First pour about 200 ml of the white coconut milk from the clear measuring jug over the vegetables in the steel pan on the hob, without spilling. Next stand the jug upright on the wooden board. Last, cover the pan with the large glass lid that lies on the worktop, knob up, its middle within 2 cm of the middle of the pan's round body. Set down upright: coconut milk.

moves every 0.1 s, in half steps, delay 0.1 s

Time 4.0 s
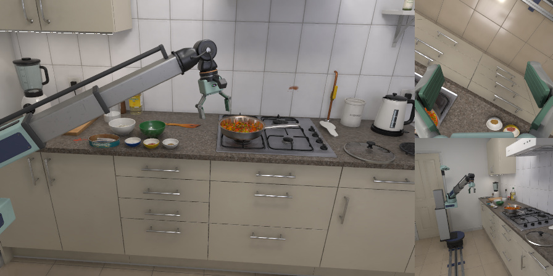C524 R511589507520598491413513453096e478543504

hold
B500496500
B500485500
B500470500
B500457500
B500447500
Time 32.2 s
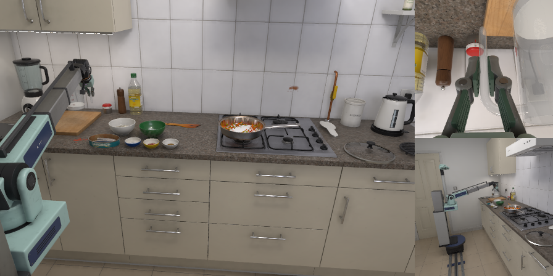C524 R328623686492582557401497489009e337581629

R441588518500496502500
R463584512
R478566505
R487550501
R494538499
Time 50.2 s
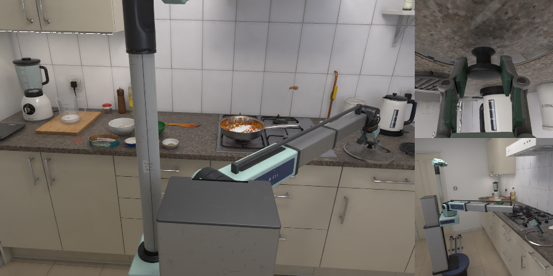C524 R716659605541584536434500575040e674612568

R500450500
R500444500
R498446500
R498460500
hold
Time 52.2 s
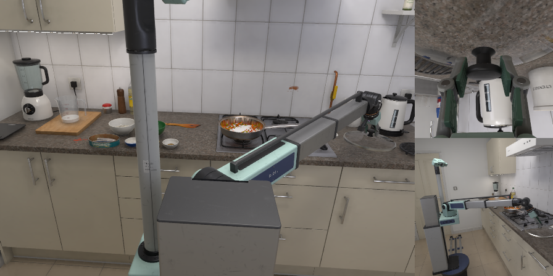C524 R712640605540584537432500573040e671597568

R421392505500484500500
R407402506500484500500
R392420505502484500500
R378442506500484500500
R369460508500484500500
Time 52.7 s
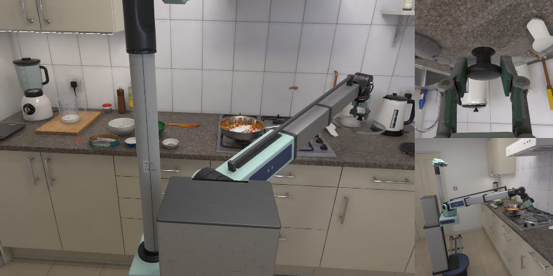C524 R693620607535584541424500565040e657578566

R365480507500484500500
R363490509502486500500
R363496507502486500500
R361496509500486500500
R363498507500486500500
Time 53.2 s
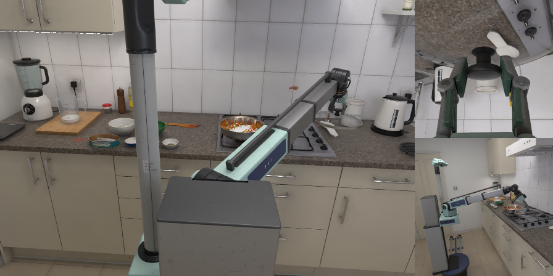C524 R663616609531584545417500556040e633575565

R363498507500486500500
R363498507500486500500
R363496509500484500500
R363496509500486500500
R361496509500486500500
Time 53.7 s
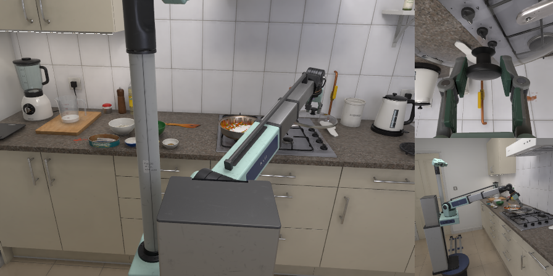C524 R634616611526584548412500547040e608575564

R361498507500486500500
R361498507500486500500
R363498507500486502500
R363498507500486502500
R363498507500484500500
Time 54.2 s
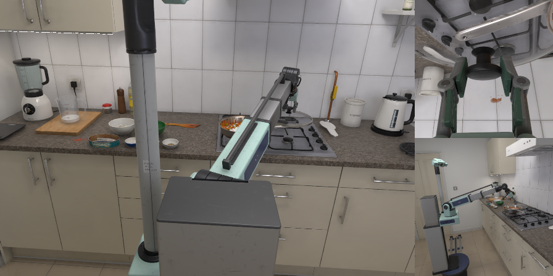C524 R604616614521584550407500538040e583576564

R363496507502484500500
R363496507502484500500
R363496507502486500500
R363498507500486500500
R363496507500486500500
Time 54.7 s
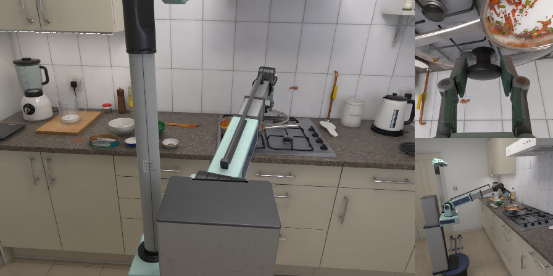C524 R574616616515584553404500527040e560576563

R365496507500486502500
R374496507500486502500
R394498506500488500500
R420498503500492500500
R453498500
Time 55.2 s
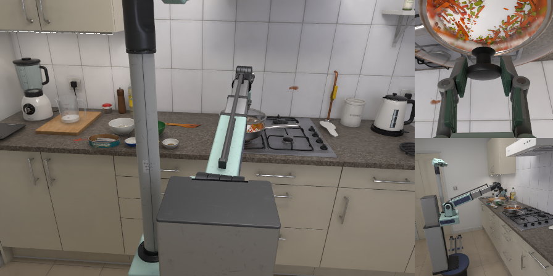C524 R547616618510584554402501518040e539576564

R478498499
R494498499500498500500
hold
hold
R507504516
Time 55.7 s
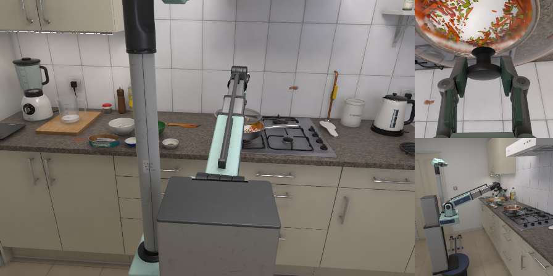C524 R543616618509584554401500516040e534576564

R514514538
R526526567500502500500
R533536583
R533548583500504500500
R528556570
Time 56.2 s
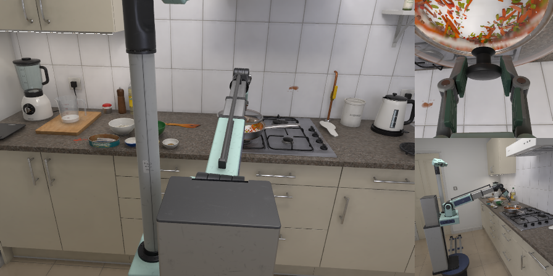C524 R548622629509584553401500517040e537579573

R517554543
R508548518
R502538500
R498530498
R498516498
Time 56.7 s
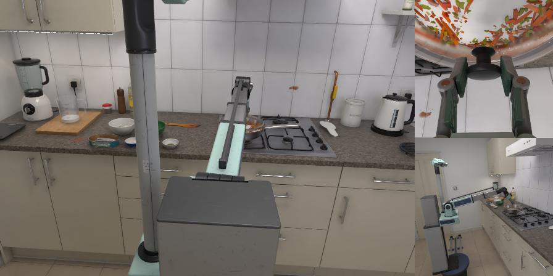C524 R551633637510584554402500518040e541589582

hold
hold
R498500500500500500500
hold
R498502500500500500533
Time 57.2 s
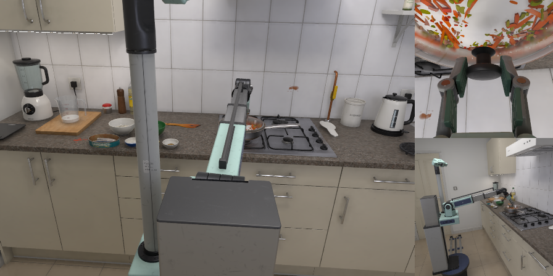C524 R551634637510584554402500518040e541591582

hold
hold
hold
R500498498
R498486489
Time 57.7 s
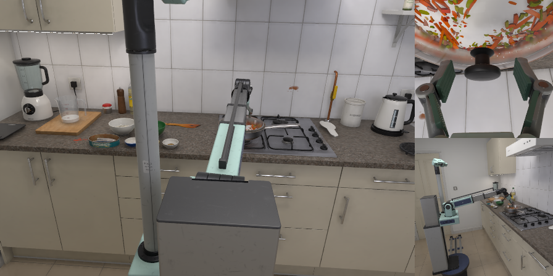C524 R551635637510584554402500518073e540592582

R496470479
R492450459
R490438443
R486432423
R485438409500500500523
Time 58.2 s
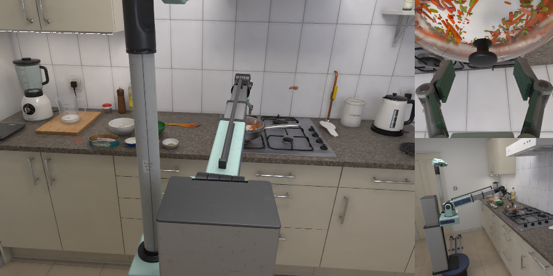C524 R549626629510584554402500518073e539585576

R483446398
R482452394
R482460396
R482464404
R486470421
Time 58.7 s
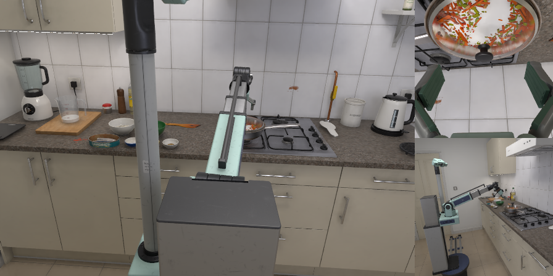C524 R545615607510584554402500518096e536576556

R490478441
R496486464
hold
hold
hold
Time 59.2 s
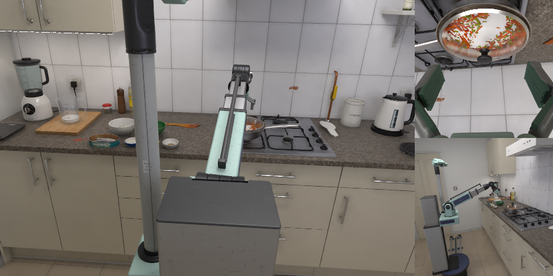C524 R543611597510584554402500518096e533573544

hold
hold
R500500502
hold
hold
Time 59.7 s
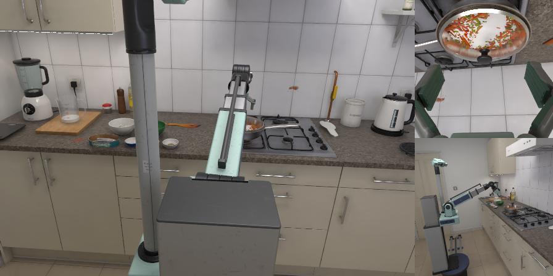C524 R543611598510584554402500518096e533573544

hold
hold
hold
hold
hold
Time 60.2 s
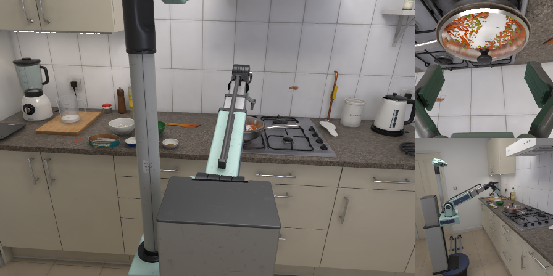C524 R543611598510584554402500518096e533573544

hold
hold
hold
hold
hold
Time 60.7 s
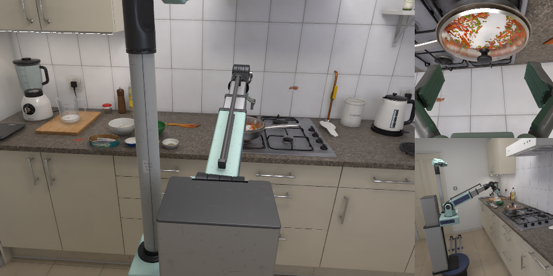C524 R543611598510584554402500518096e533573544

hold
hold
hold
hold
hold
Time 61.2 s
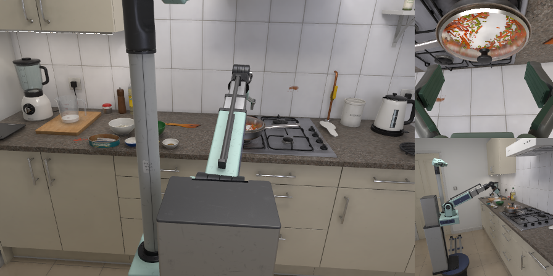C524 R543611598510584554402500518096e533573544

done
